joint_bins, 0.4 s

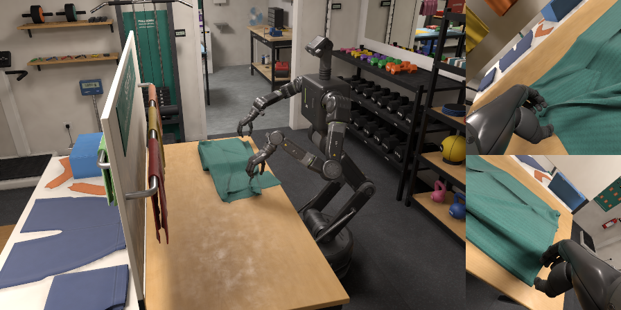R joints -8 67 -11 128 36 -59 43, 366 -331 863, 0 0 -100, 100 4 0, 30, tips 15 25 124, 21 70 126, 4 69 126, -13 70 122, -27 72 109. L joints 18 33 -20 121 22 -88 31, 444 227 888, 0 0 -100, -100 1 0, 35, tips 15 -21 124, 21 -72 125, 4 -72 125, -13 -72 122, -27 -75 110. Torso joints 327. Base. Camera 870 1871 1837, -17 -88 -44, -98 20 -3

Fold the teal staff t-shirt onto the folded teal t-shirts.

128 128 128 128 128 128 128 80 128 128 128 128 128 128 128 128 128 128 128 128 128 128 128 105 130 125 160 115 119 142 94 128 128 128 128 128 128 128 128 128 128 128 128 128 128 128 128 128 128 128
